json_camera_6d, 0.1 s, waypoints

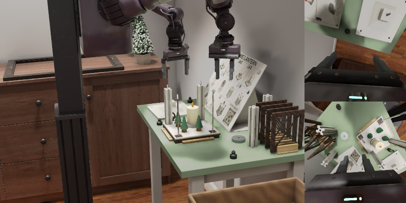R 274 -96 1688, 4 95 32, -94 -7 34, 40. L 114 -133 2154, 4 95 31, -90 17 -40, 110. Base. Camera 682, -4 -95 -31
{"right": {"position": [0.274, -0.096, 1.688], "rotation": [-0.342, 0.312, -0.887, -0.939, -0.069, 0.338], "gripper": 0.040}, "left": {"position": [0.114, -0.133, 2.154], "rotation": [0.434, 0.267, -0.860, -0.900, 0.166, -0.403], "gripper": 0.110}, "base": [0.000, 0.000, 0.000]}

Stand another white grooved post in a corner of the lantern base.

{"right": {"position": [0.305, -0.076, 1.646], "rotation": [-0.545, 0.282, -0.790, -0.837, -0.131, 0.531], "gripper": 0.040}, "left": {"position": [0.114, -0.133, 2.153], "rotation": [0.434, 0.268, -0.860, -0.900, 0.166, -0.403], "gripper": 0.110}, "base": [0.001, -0.001, 0.000]}
